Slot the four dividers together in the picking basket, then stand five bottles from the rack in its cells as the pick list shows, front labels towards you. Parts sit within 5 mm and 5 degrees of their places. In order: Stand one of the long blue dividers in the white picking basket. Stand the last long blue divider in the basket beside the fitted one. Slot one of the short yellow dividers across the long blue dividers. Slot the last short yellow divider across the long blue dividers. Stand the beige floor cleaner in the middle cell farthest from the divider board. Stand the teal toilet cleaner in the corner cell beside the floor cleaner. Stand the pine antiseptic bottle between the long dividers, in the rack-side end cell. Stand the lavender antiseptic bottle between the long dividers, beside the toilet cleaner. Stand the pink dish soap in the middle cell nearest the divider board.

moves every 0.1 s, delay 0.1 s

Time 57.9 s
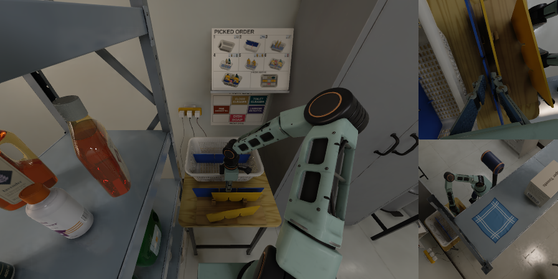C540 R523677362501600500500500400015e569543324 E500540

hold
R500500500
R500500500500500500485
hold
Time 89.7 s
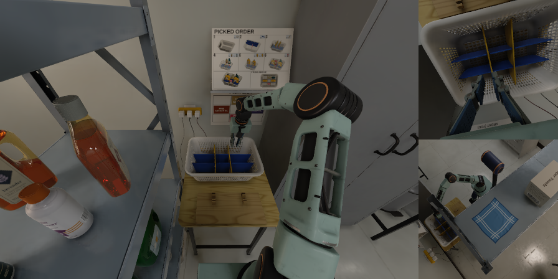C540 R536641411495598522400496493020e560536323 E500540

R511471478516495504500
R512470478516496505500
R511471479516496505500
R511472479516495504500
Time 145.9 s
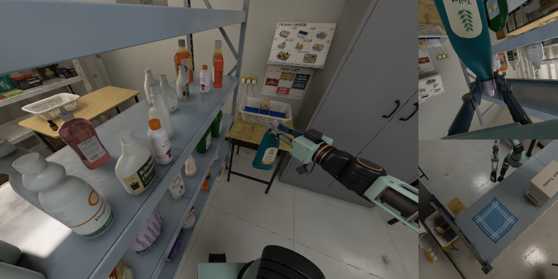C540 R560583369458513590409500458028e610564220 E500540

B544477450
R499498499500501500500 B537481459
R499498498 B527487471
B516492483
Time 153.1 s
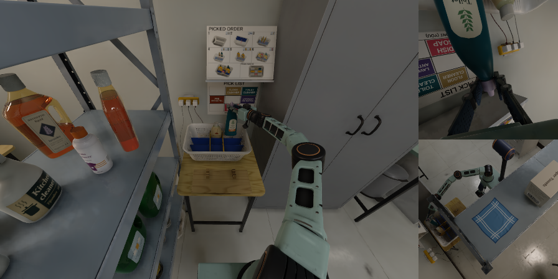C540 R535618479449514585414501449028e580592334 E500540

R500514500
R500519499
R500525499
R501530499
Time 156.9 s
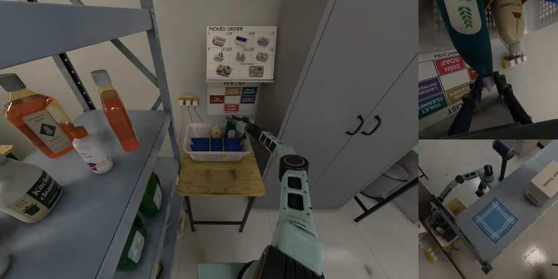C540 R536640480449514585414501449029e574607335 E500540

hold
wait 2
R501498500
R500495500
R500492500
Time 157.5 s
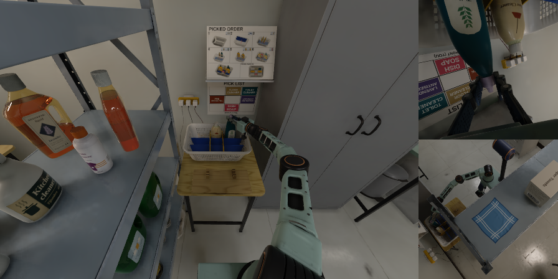C540 R537640480449514585414501449028e574607335 E500540

R500489498
R500492497
R499496496
R498500497
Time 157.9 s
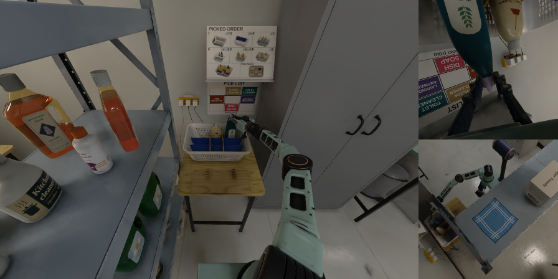C540 R536638479449514585414501449028e576606334 E500540

R499503498
R500504500501500500500
R500503500
hold
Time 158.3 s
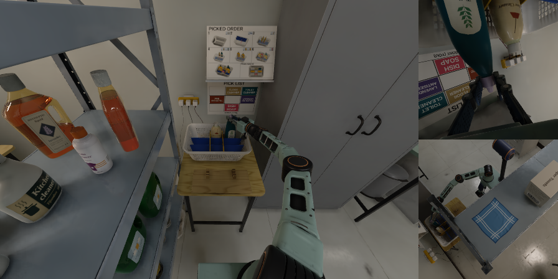C540 R536640479449513585414501449028e577607334 E500540

R500500499500500500520
hold
hold
hold
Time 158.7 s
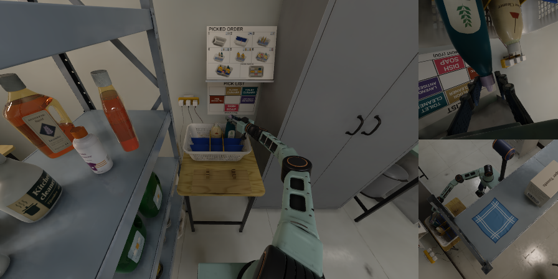C540 R536640479449513585414501449047e576608334 E500540

hold
hold
R500500500
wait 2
R502497497
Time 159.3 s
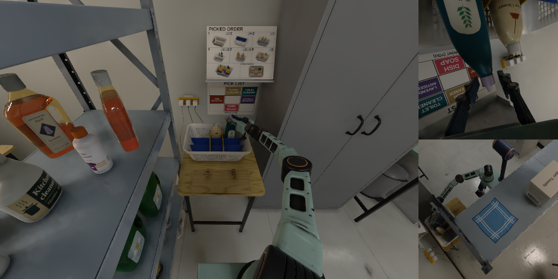C540 R536640479449513585414501449048e576608334 E500540

R504492493
R508484487
R511478481
R514473476
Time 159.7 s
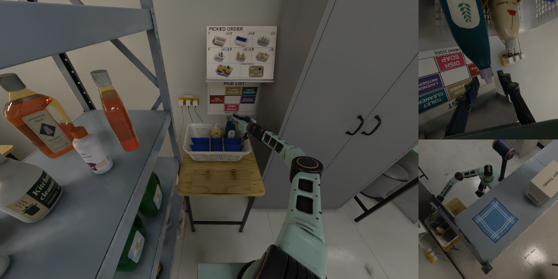C540 R539635474449513585414501449048e582605331 E500540

R514470471
R513470464500500500500
R511473459
R509477456500501500500
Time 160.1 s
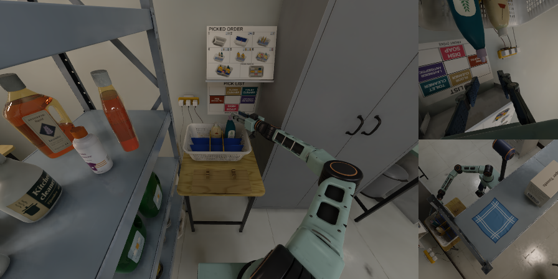C540 R544623460450514586413501450048e598597318 E500540

R508478454
R507478452499500500500
R508478452499500500500
R507479453500501500500
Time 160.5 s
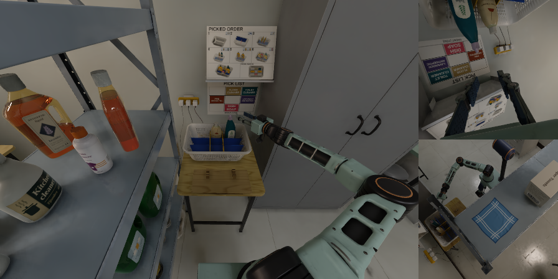C540 R548613440452515587412501452048e612591300 E500540

R508478452
R508478453500500500500
R508478452499501500500
R507478452
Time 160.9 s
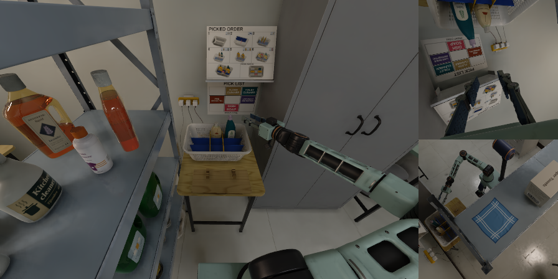C540 R552604418455515588411501454048e619584280 E500540

R507479453499500500500
R508479453500501500500
R508478452
R508477452500500500500
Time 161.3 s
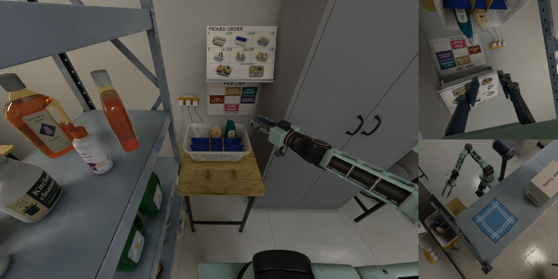C540 R555595397457516589410501456048e621574258 E500540

R508478452499501500500
R507479453
R507480457e475472448
R506485468500500500500
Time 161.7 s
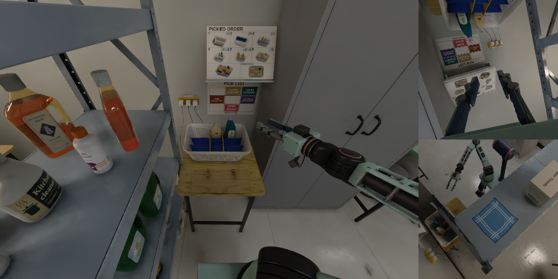C540 R559586374459518589409500458048e611559227 E500540

R503490481
R502495492
hold
hold
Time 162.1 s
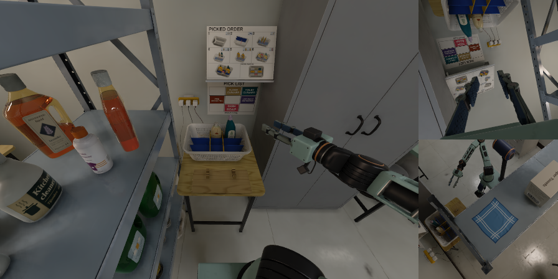C540 R559583368459518590409500458048e607556221 E500540

hold
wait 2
B502499505
B508498518
B514497532
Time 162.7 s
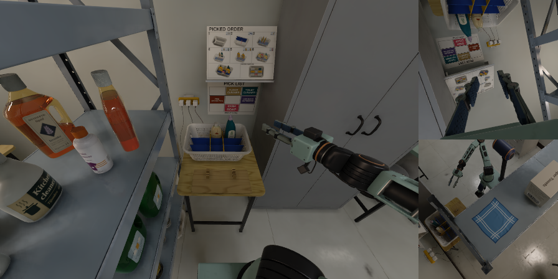C540 R560583369459517589409500458048e607556221 E500540

B517496537
B513496529
B506498514
B505500513
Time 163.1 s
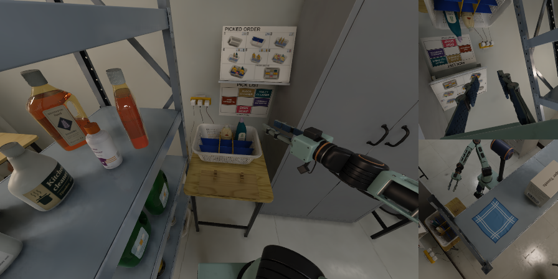C540 R560583369459518589409500458048e607556220 E500540

B511500525
B519499542
B525498556
B529498565
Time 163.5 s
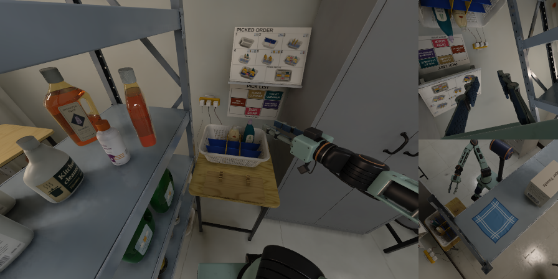C540 R560583369459517589409500458048e607556221 E500540

B530498566
B528498564
B525499556
B520499544
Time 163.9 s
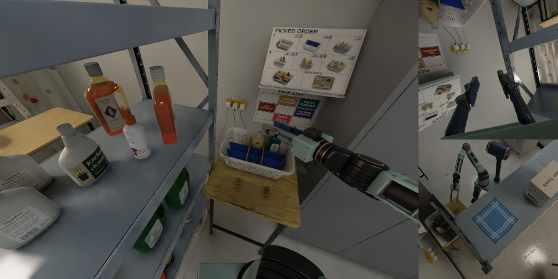C540 R560583369459517589409500458048e607556221 E500540

B513499530
B505499513
hold
hold
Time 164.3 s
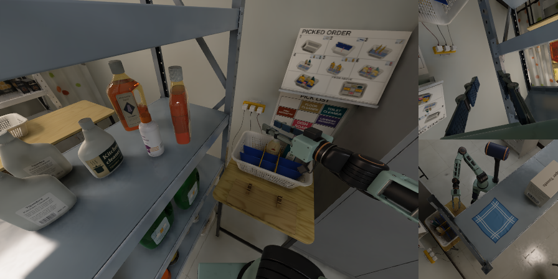C540 R560583369459517589409500458048e607556221 E500540

hold
hold
R497498500500498500522
R492496501500496500500
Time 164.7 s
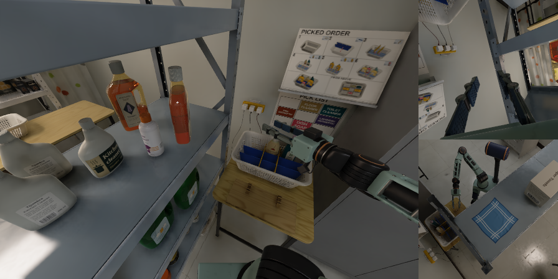C540 R560583369459517589409500458048e607556221 E500540

R485492502500492500500
R480489502500488500500
R475486503500485500500
R471484503500483500500
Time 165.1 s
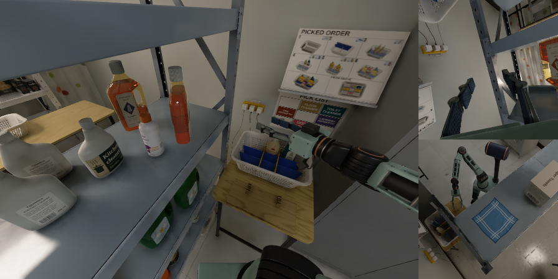C540 R554580369449517584415500448070e606550225 E500540

R469483503500482500500
R469483503500481500500
R470483504500482500500e500487535
R471483504500482500500e500489536
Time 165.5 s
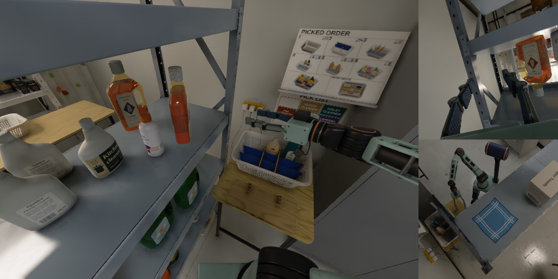C540 R539571371426518565434500424070e606541242 E500540

R470483503500482501500e500493538
R469483503500482501500
R469483504500482500500
R469483504500482500500
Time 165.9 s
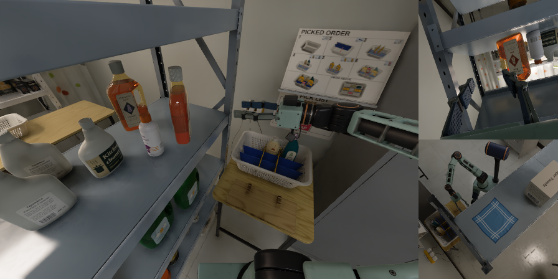C540 R527564372412517545454500411070e605539255 E500540

R469483504500483501500
R469483504500483500500
R470483504500482500500
R469483504500482500500
